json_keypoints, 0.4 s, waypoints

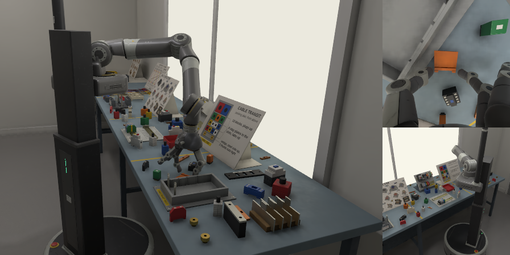R 111 -538 35, -6 2 -100, -15 99 2, 58, tips 0 -43 175, 30 123 159, 0 38 177, -30 124 157. Base. Camera -832 -1390 608, 72 64 -29, 67 -74 3
{"arm": {"points": [117.5, -539.8, 154.6, 116.7, -576.4, 33.8, 104.9, -499.4, 35.8], "thumb": [0.0, -43.0, 175.3], "index": [30.3, 123.1, 158.6], "middle": [0.0, 38.2, 177.2], "ring": [-30.3, 124.3, 157.2]}, "base": [0.0, 0.0, 0.000]}

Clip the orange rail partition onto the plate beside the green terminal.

{"arm": {"points": [117.7, -539.5, 143.7, 118.2, -580.5, 22.9, 103.8, -495.5, 24.9], "thumb": [0.0, -46.7, 175.9], "index": [30.3, 123.5, 157.7], "middle": [0.0, 43.2, 178.3], "ring": [-30.3, 124.9, 157.1]}, "base": [0.5, 0.0, 0.000]}
